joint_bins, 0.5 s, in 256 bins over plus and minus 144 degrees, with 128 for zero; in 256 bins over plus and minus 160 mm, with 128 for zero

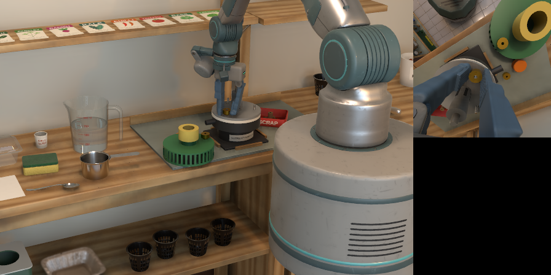R joints -17 55 90 1 34 44, 609 177 115, 0 1 -100, 47 88 1, 25. Torso joints 326. Base. Camera -1252 515 867, 90 -14 -41, -15 -99 2

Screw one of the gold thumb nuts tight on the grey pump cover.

128 128 128 128 128 141 51 128 128 128 128
